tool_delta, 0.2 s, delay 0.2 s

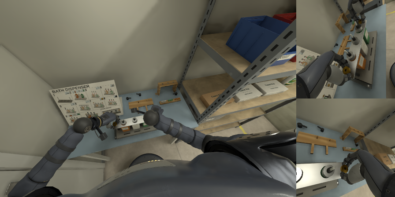R 37 624 293, 0 100 0, 36 0 93, 20, tips 14 30 124, 23 65 125, 6 65 125, -10 43 56, -22 42 51. L -218 624 232, 0 100 0, -57 0 -82, 20, tips 15 -30 124, 23 -64 125, 6 -65 125, -10 -43 56, -22 -42 51. Base. Camera 763, 0 82 57, 100 0 0

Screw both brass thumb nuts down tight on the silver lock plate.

R501499499500500500485t503510498i499494499m500495498r500499500l501499501 L500499499500500500485t500490497i500503499m500504498r500500500l501501500 B500500500
